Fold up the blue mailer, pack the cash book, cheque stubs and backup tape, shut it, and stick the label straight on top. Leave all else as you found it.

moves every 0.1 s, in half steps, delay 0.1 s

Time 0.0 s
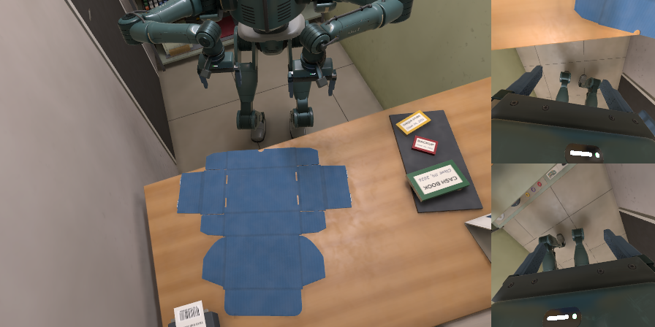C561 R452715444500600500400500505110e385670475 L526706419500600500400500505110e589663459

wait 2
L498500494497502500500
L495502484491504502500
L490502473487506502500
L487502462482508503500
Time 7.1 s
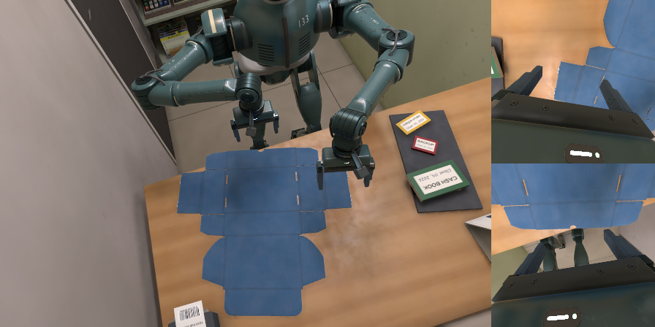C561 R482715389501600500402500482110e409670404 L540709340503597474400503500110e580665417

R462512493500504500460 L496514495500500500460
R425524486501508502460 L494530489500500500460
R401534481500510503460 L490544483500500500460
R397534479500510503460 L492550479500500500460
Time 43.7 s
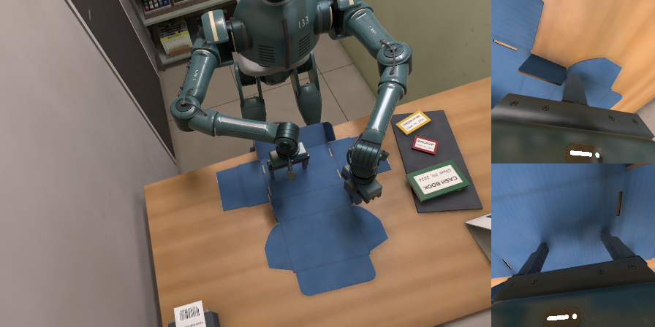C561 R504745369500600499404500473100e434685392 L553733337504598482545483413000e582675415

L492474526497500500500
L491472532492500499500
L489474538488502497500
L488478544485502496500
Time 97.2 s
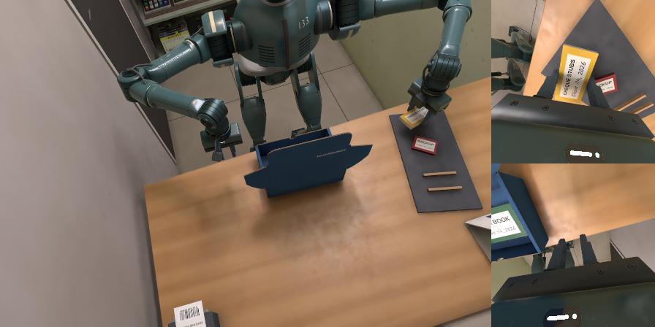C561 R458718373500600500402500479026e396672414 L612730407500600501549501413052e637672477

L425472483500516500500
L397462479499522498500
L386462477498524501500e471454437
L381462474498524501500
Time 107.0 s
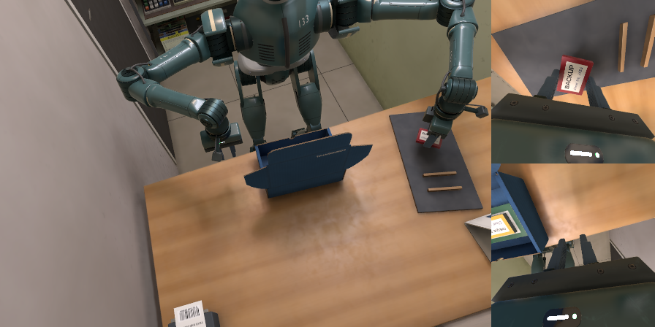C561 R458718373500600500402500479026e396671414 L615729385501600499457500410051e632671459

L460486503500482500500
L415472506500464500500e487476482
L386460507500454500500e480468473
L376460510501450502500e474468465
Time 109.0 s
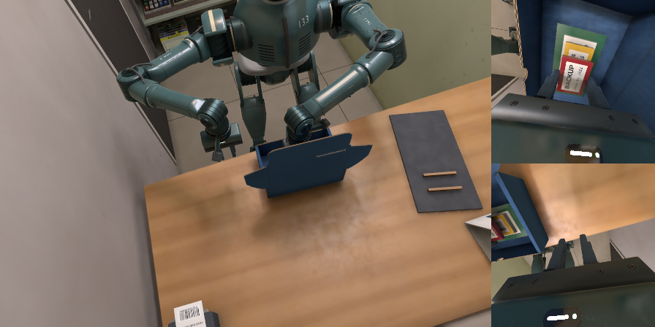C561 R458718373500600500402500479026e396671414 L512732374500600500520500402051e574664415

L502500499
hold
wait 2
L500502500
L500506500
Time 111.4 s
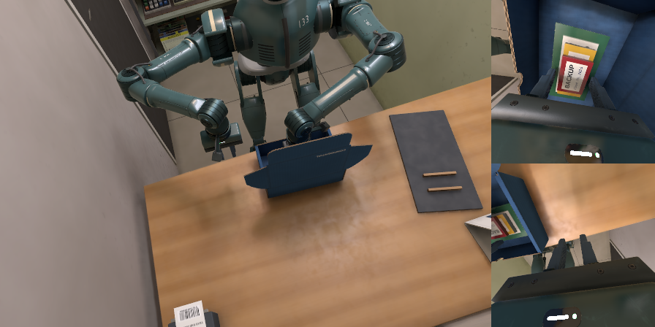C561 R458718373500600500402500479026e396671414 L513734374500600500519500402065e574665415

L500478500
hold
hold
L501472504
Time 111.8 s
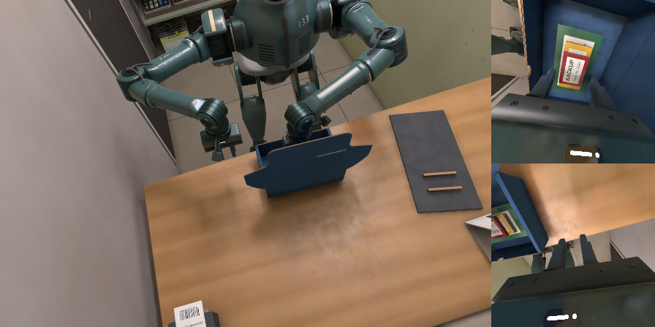C561 R458718373500600500402500479026e396671414 L513728374500600500519500402065e575662416

L507444512
L528432524
L551438535
L562450536
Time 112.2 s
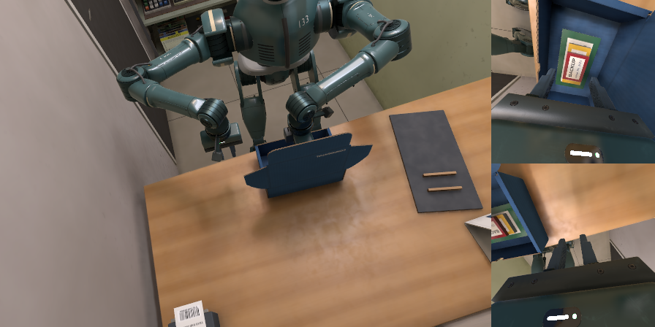C561 R458718373500600500402500479026e396671414 L515718376500600500519500402065e578657418

L557464533
L534482519
L512494506
hold
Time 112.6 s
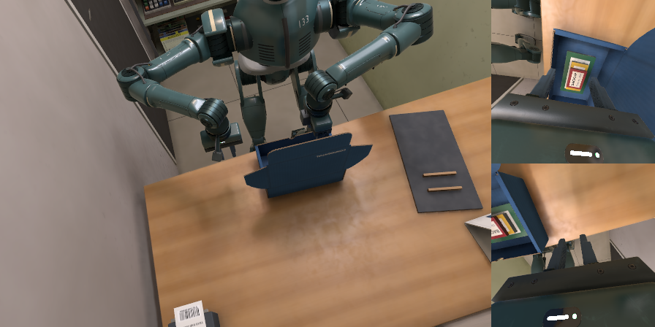C561 R458718373500600500402500479026e396671414 L526710383500600500519500402065e590652424

hold
B499500500
B491496501
B478490503
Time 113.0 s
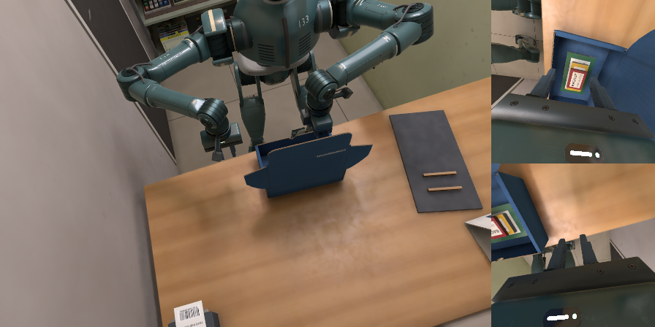C561 R458718373500600500402500479026e396671414 L526710383500600500519500402065e590652424

B464484506
B456481507
B455481507
B464485505
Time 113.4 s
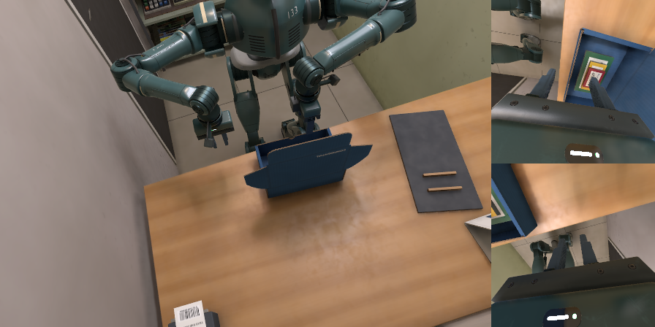C561 R450718387500600500403500477026e389671424 L518710397500600500521500402065e583653437

B478491503
hold
hold
hold
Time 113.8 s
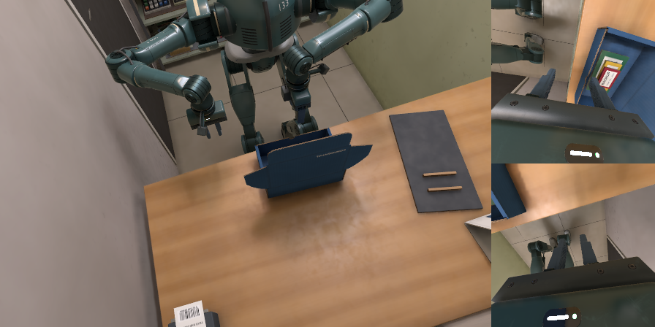C561 R446718394500600500403500477026e383671433 L514710405500600500522500402065e577652448

hold
hold
hold
R511486477510524493518 L526488481497496510479
R519470456519550486500 L553476463493492520500
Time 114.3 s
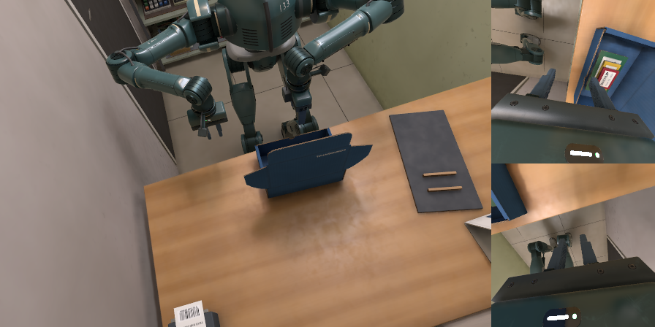C561 R447718393500600500403500477026e384671432 L515710404500600500522500402065e577652448

R527462445524562482500 L569470452490490527500
R526464448524562482500 L570470450491492529500
R523466448523560481500 L569468449491492529500
R525464447523560481500 L572468449491490529500
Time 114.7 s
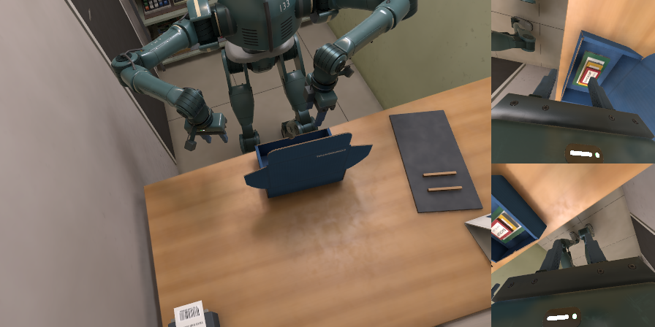C561 R451711383514598513402512518044e390670427 L527704395482598494528499404055e590656453

R525464447523560481500 L572468449490490527500
R525464447524560482500e531490485 L572468449490490527500
R524464445524560482500 L572468449491490529500
R524464445522560483500 L572468449491490529500
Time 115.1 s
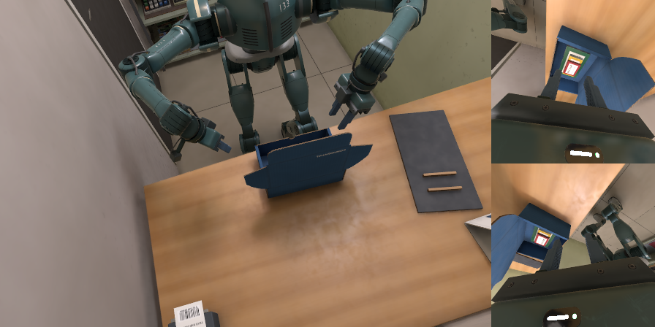C561 R456704371535592518423518561044e397669423 L542697384463592485535499406044e598662458

R523466448522562483500 L572468449491488529500
R523464448523562481500 L568470447490488527500
R525464447523560481500 L557482443490490527500
R527468445524560482500 L536498438492492523500
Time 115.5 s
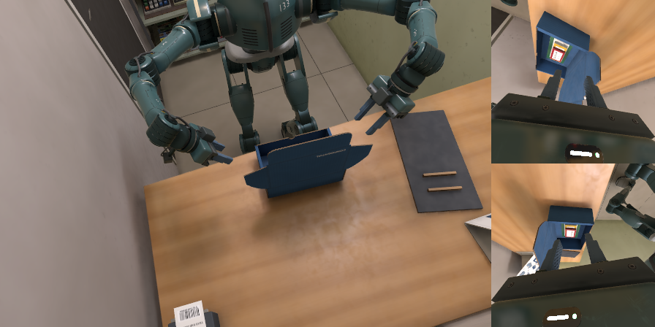C561 R461696360554583513460512591044e403668420 L558690374446581476542501409044e601666458

R537482443522558483500 L506522448495496514500
R547500443519550486500 L480534463
R553524458511530492500 L472536476
R553542478 L474532485
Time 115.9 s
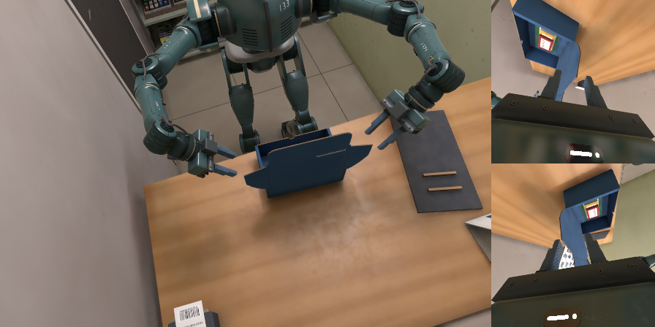C561 R468692348567574500501499600044e409668417 L560693363438573471545503411044e595671452

R547548490500502500500 L476530488
R539540496 L477526489
R522524499 L485516494
hold
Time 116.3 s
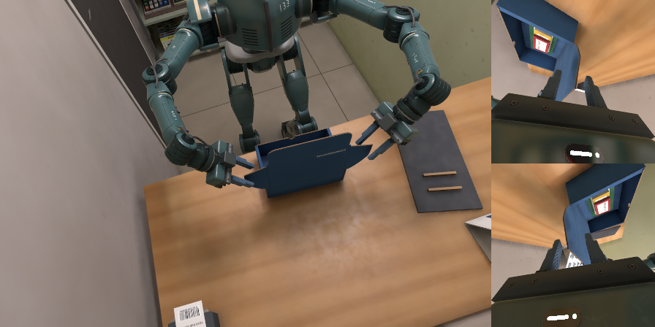C561 R479701345568574498506497600044e415672415 L555700360438573471545503411044e593674450

hold
hold
R500502500500500500460 L498500501500500500460
R500502500500500500460 L497500502500500500460
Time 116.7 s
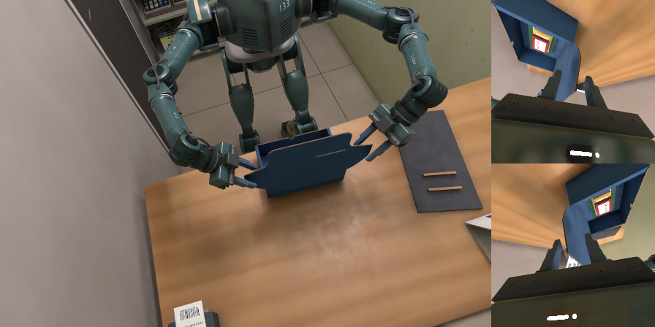C561 R479702345568574498506498600044e415673414 L554701360438573471545503411044e593674450

R500500500502500499460 L497500502500500500460
R500500500 L497500502
R501500502 L495500504
R500500503500502500500 L495498504500498500500
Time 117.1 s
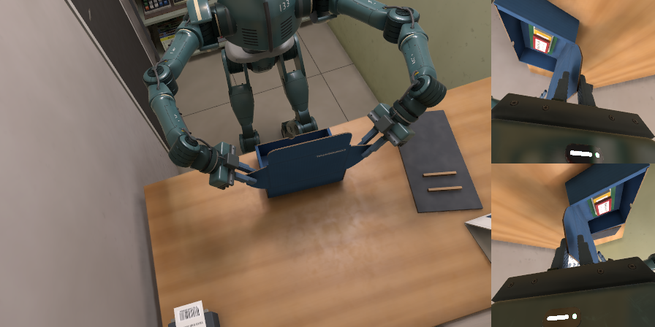C561 R479702345568573498506497600013e415673414 L554701360438573471545503411013e593674450

R498500511498512501500 L493500510499488498500e525490521
R498502521497522502500e439484522 L492500519498478497500e543484538
R501502524498530504500e437478529 L488500524499470496500
R503502520499536506500e451480524 L488500517499464496500
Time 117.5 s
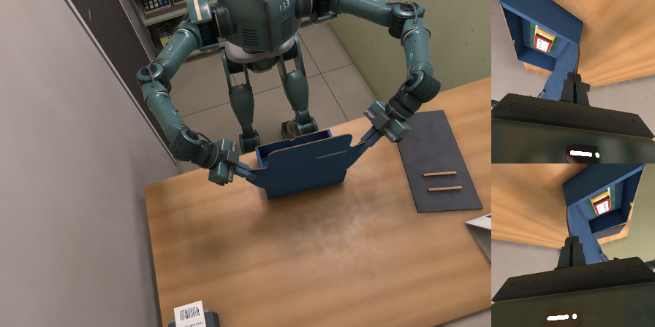C561 R479702347568573492514499599002e408672417 L552701362441573466552502414002e598673455

R505502516499538506500e461478524 L487500512499464496500
R506504515501538504500 L487500512499464496500
R508504514501536504500 L486500511500464497500
R508504514501536504500 L484500509500464497500
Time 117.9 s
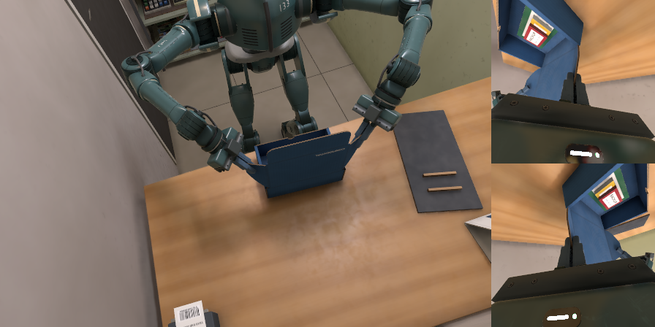C561 R480702350562573473540500592002e398668422 L551701366453574451573501431002e605668462

R508506514501536504500 L483500508500464497500
R510506513501536504500 L483500508500464497500
R511506512502536503500 L482500506500464497500
R511508512502536503500 L482500503500464497500
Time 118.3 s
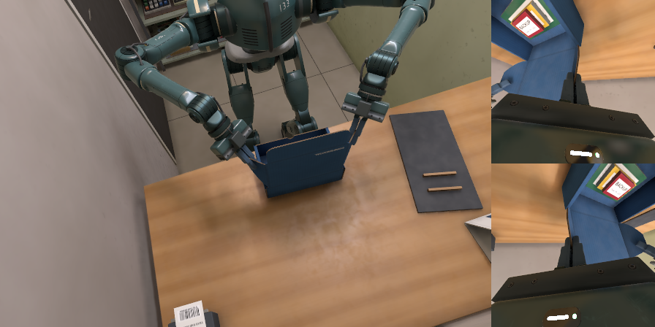C561 R481702353552573456563501577002e396661426 L548701368469574440589500454002e605661465

R511508512502536503500 L482500503502466499500e472462489
R513508510502536503500 L482502503502466499500e466462485
R514508509502536503500 L481502502502464499500e461464481
R514510509504536502500 L481502502502464499500
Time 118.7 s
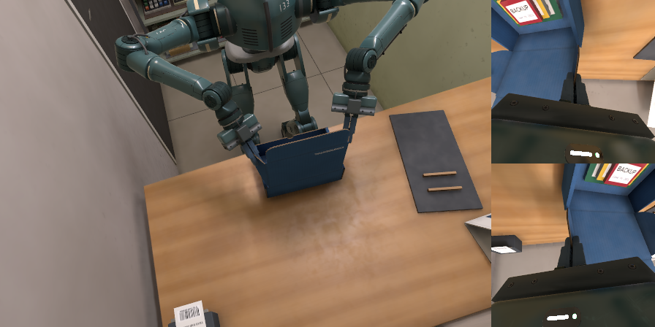C561 R483702356539573443582501557002e399654427 L546701369487573433598500480002e600654464

R513510508504536502500e547470493 L480502500503466500500
R515510506504536502500 L482502499503466500500
R515510506504534499500 L480502497503466500500
R515510506504534499500 L480502497504466502500
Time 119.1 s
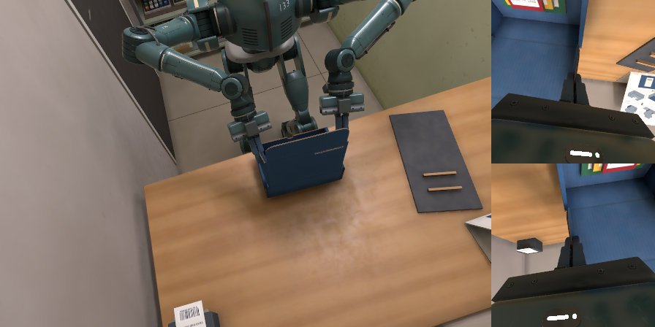C561 R485702357522573435595501532002e408647426 L543701370506573432600500508002e592648460

R515512506504532499500 L480502497502468503500
R515512506504528499500 L483502498502474503500
R511512504504516499500 L486502498502486503500
hold
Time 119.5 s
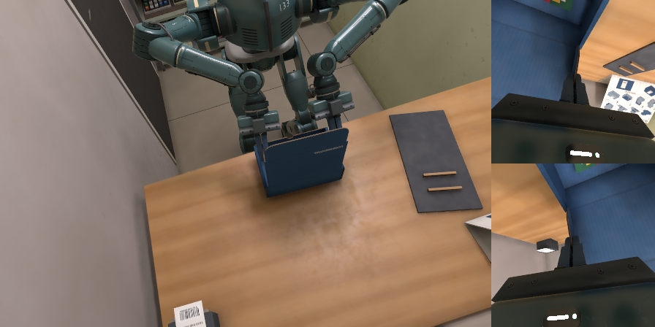C561 R487702358506572431600500508002e417644424 L541701370522573435595500532002e583645455

hold
L492502499504502502500
hold
hold
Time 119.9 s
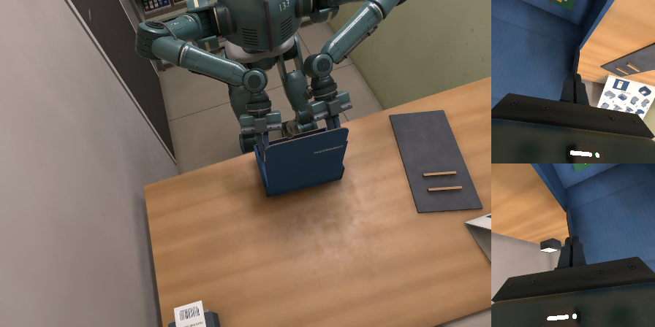C561 R488702358504572431600500506002e419644424 L540701370524573436594500535002e582645455

R504520515505498496507 L490512513501504504507
R500530530502498493500 L485522526498504507500
R499540536502496493500 L484530532498504507500e514500509
R500538530500496493500 L484532529496506505500e513500508
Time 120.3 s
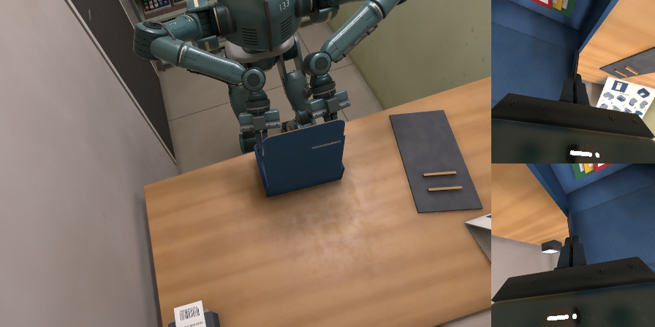C561 R487704362505571430600497505003e417644425 L539703374523572434594503535003e584645455

R500540527498494494500 L485534526495506506500e514506505
R501542524498494494500 L486538525495506506500
R501544522498494494500e489514496 L487540522496506505500
R502544519498494494500 L489542518496508505500
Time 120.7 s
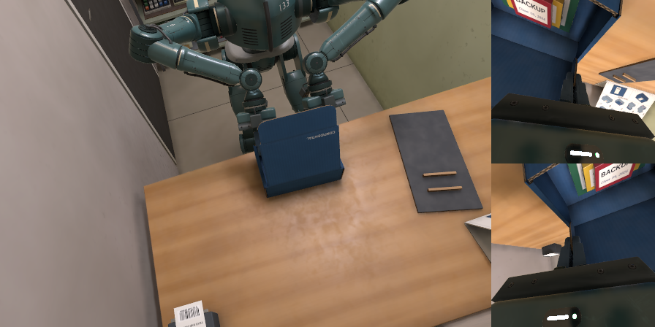C561 R486711369510569428600493507003e413646424 L538710380520569430594506533003e586646457

R502544516498494494500 L489542516496508505500
R504542515499494496500 L488540514496508505500
R504528509 L490528507
hold
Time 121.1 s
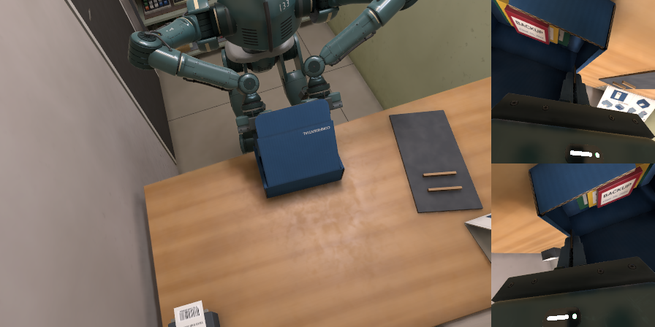C561 R485719372514567427599489510003e411650423 L537718383517567427595510531003e588649456

hold
hold
R503502498500498500490 L496502498501502502533
hold
hold
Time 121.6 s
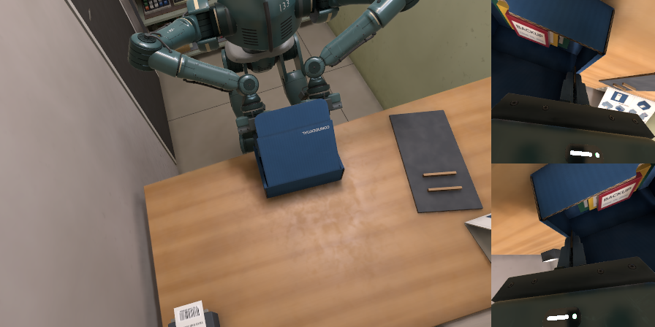C561 R485720373515567427599489510003e411651423 L537718384516567427595510530005e589650456

R503500498
hold
hold
L498496511
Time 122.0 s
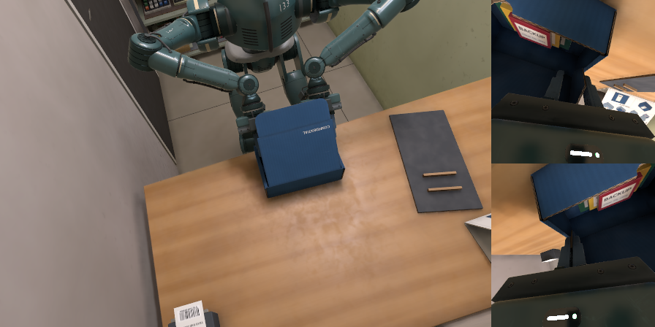C561 R486720373515567427599489511002e411651423 L536718383515567428595510529036e589651456

L494488532e501484512
L490484547e502478516
L491484552e502480516
L498484551502502499500e510482520
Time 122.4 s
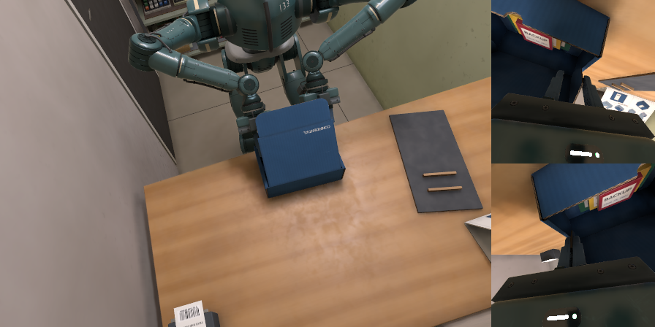C561 R486720373515567427599489511002e411651423 L535716389515567427595510529036e589648458

L511486549504502499500e519484528
L542488543513506498500
L583490535526512495500
L591490525534514509500
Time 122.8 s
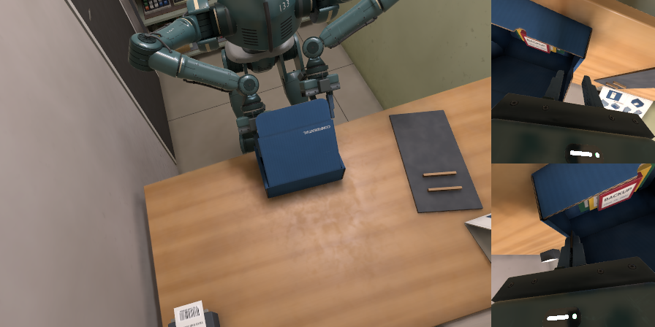C561 R486720373515567427599489511002e411651423 L538713400514570430596508528036e595645465

L556484511535508534500
L519478498529502553500
L501474492528500561500
L496476491526498563500
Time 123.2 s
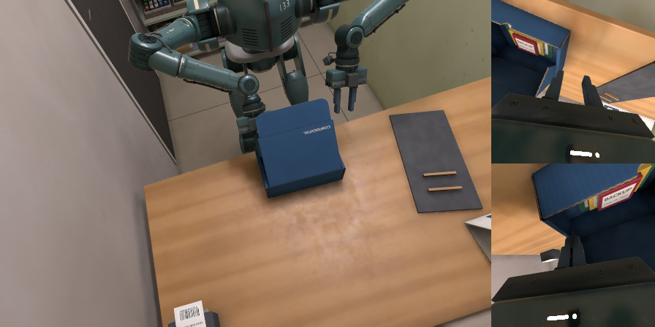C561 R486720372515567427599489511002e411651423 L551710403493585448594523524036e610651481

L490474490524496562500
L488476491525496564500
L491476492525496564500
L491476492525496564500
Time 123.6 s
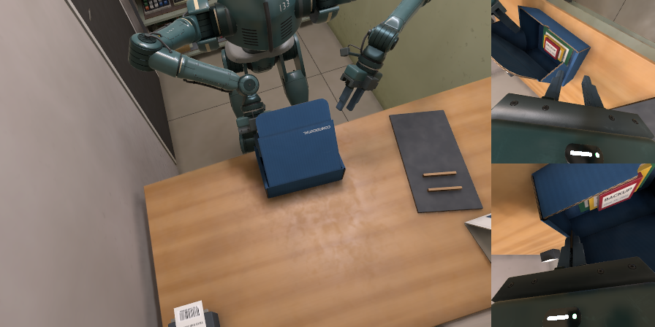C561 R486720372515567427599489511002e411651423 L549704400454581463574558534036e616662484

L491474492524498562500
L488474491524498562500
L488474491525496564500
L488476491525496564500
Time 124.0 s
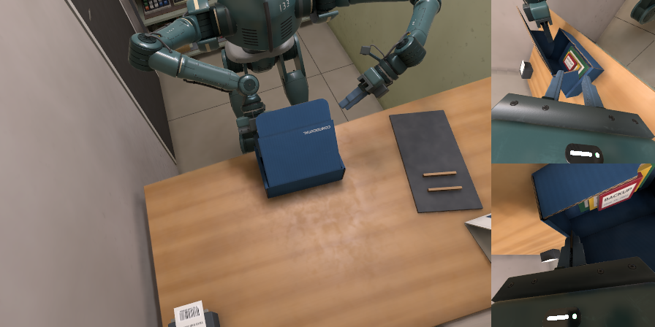C561 R486720372515567427599489511002e411651423 L547699398422557474542578547036e618671483

L488476491525496564500
L483474490524498562500e496540485
L476474488524498559500
L462480486519498546500
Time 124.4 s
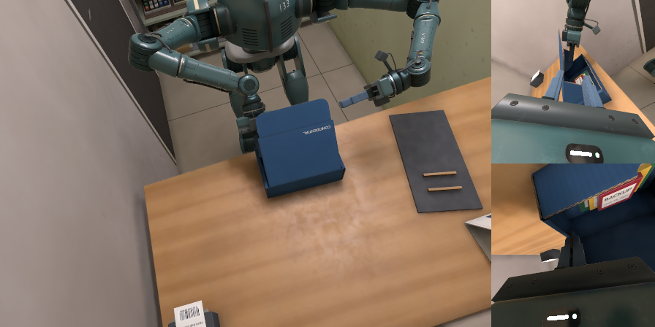C561 R486720372515567427599489511002e411651423 L545693396404520479503578562036e618681481

L445488483510498527500
L434494484
L430498487500500503500
L447500489
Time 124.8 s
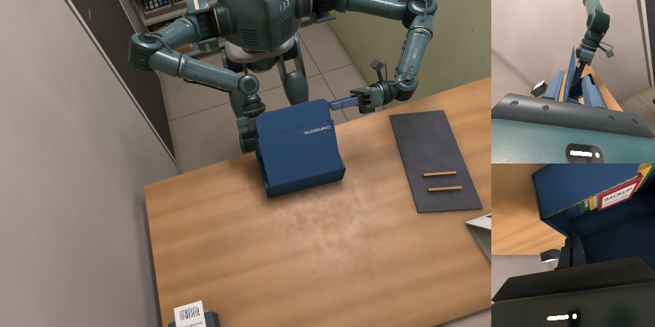C561 R486720372515567427599489511002e411651423 L534690393402500479485571569036e616686475

L475502493
L496500498
hold
hold
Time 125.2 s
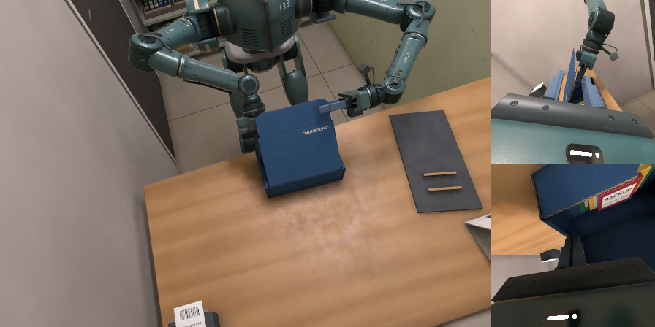C561 R486720372515567427599489511002e411651423 L527690392402500479485571569036e614687472

hold
L500500500500500500464
L501500502
hold
L503500500
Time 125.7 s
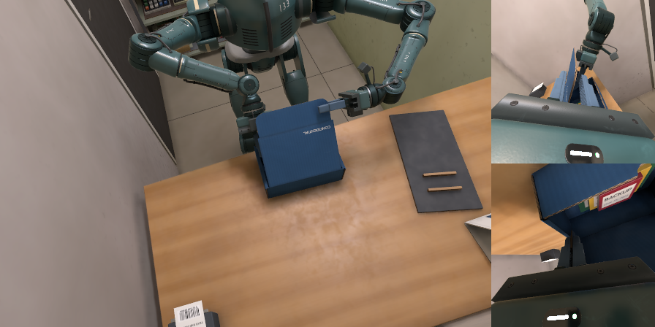C561 R486720372515567427599489511002e411651423 L527690392402500479485571569021e614687472

L503502500
L502502503
L502502503499500498500
hold
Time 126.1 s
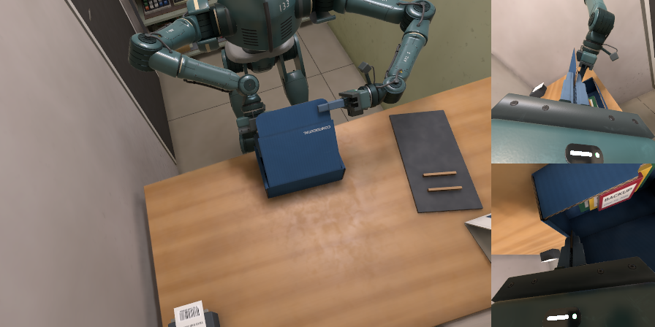C561 R486720372515567427599489511002e411651423 L528690392402500478485571568002e614687472

L503502500500500500500
hold
R499500498500502500540
R499500498500502500540
R502500499500500500540
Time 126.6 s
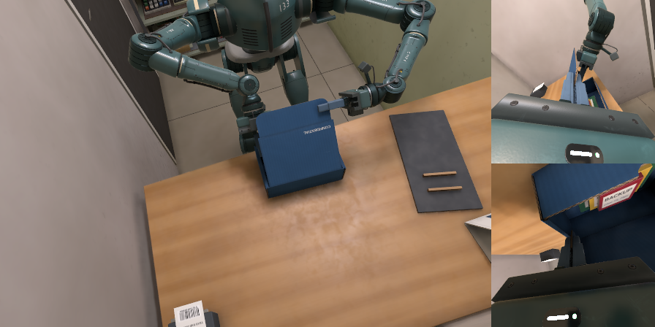C561 R486720372515567427599490511006e411651423 L528690392402500478485572568002e614687472

R503500500500500500540
R501500502500500500540
R500500500500500500540
R500500500500500500540
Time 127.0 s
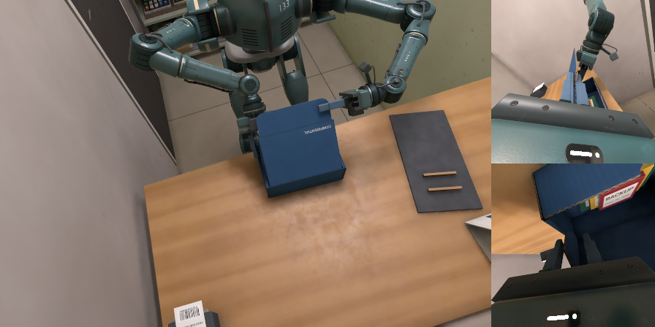C561 R486720372515567427599490511042e411651423 L528690392402500478485572568002e614687473

R500500500500500500540
R500500500502500499540
hold
R500500500500500500500
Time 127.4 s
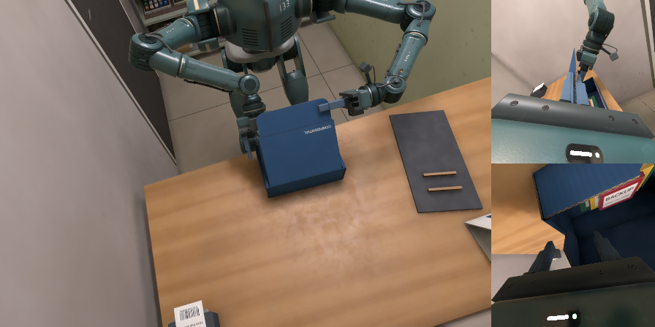C561 R486720372515567427599490511078e411651423 L528690392402500478485572568002e614687473

hold
hold
hold
R498500501
R492496516
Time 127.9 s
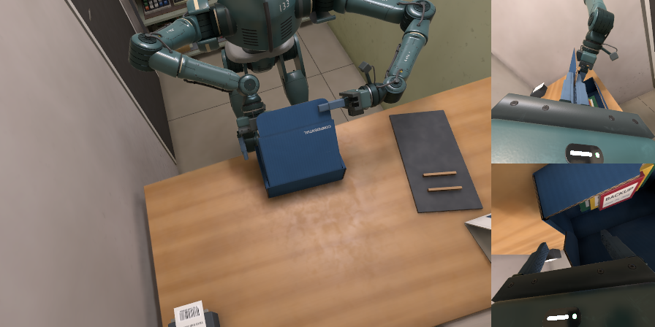C561 R486720373515567427599490511100e411651423 L528690392402500478485572568002e614687473

R487488532e487484512
R484486542e485480516
R481486542
R480486540
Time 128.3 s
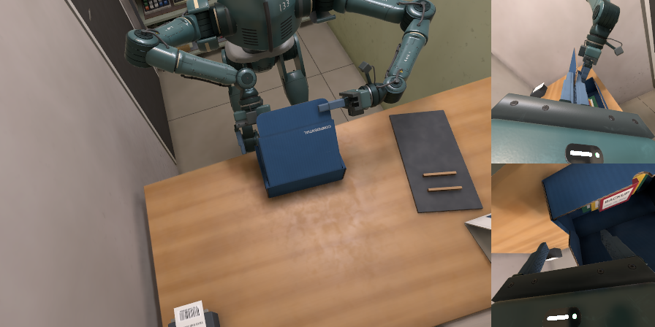C561 R484718378515567427599489511100e408649425 L528690392402500478485572568002e614687472

R475486536502498503500
R449490518510492510500
R420494497516486515500e411522544
R412496486520486517500e405538546
